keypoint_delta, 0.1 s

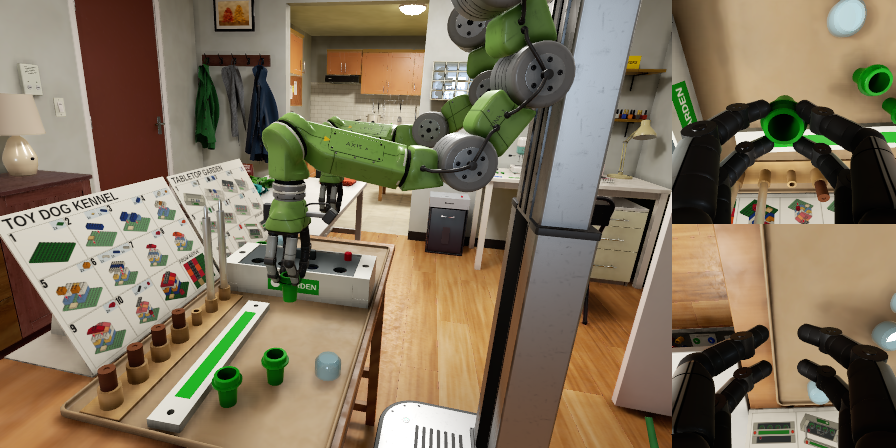R -6 326 1243, 0 100 0, -25 0 -97, 24, tips 18 -20 146, 18 20 147, -18 20 147, -18 -20 146. L -80 310 689, 0 100 -1, -25 -1 -97, 21, tips 19 17 146, 18 -20 147, -18 -17 146, -18 17 146. Base. Camera 453, 1 29 96, 100 -3 0

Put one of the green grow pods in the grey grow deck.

R500500500501499505499499496t500501500i500500500m500500500r500500500 L522495550505501517497500488t499490496i500518493m500514494r500483493 B500500500
